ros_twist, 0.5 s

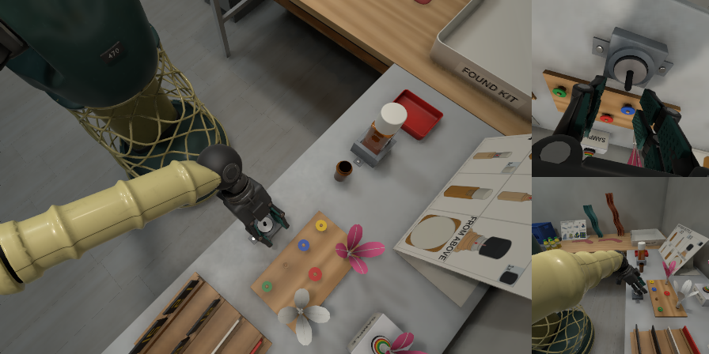R 757 -46 67, 53 0 -85, 1 100 1, 47. Camera 860 -122 784, -26 22 -94, 74 67 -5

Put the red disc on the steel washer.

twist: {linear: {x: 0.223, y: -0.009, z: 0.005}, angular: {x: 0.00, y: 0.00, z: 0.00}}
gripper: {position: 0.047}
